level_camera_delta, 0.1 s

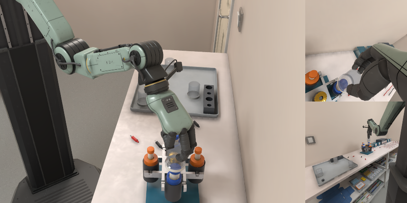R 66 631 665, 0 100 0, 53 0 -85, 43, tips 20 25 149, 30 86 150, 7 87 150, -13 52 67. Base. Camera 883, 0 58 81, 100 0 0

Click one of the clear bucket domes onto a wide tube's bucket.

R500517501500500500485t506553477i497471491m500473489r500500500 B500500500
